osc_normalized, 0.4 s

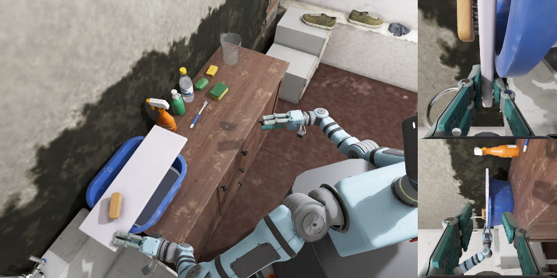R 484 97 159, 13 99 -1, -1 -1 -100, 45. L 177 751 160, 47 88 0, 0 0 -100, 15. Camera -51 424 1063, 51 -7 -86, -25 -97 -7

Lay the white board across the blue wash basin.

[0.000, 0.000, 0.000, 0.000, 0.000, 0.000, 0.25, 0.009, 0.001, 0.004, -0.005, -0.003, -0.002, 0.99]
